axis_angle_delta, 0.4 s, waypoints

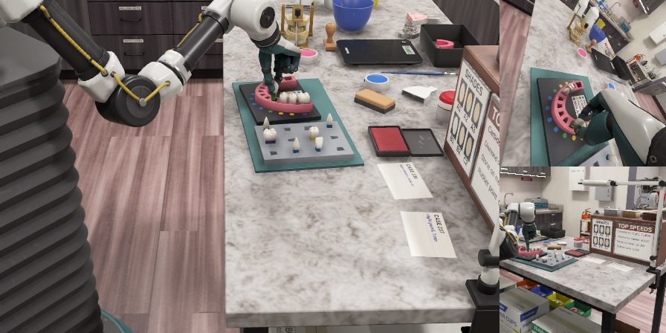R 550 -328 80, -1 -6 -100, 99 15 -2, 4, tips 15 32 124, 16 57 125, 7 45 63, -10 42 56, -22 41 51. Base. Camera -489 -1150 706, 64 55 -54, 66 -75 1

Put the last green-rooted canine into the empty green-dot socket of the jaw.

position: 0.1 0.0 -0.4; rotation: 0.21 -0.93 0.30 0.9; gripper: 0.0; thumb: 0.1 1.4 -0.4; index: 0.2 -1.4 -0.5; middle: 0.0 0.0 0.0; ring: 0.0 0.0 0.0; little: 0.1 -0.1 0.1
base: 0.0 0.0 0.0
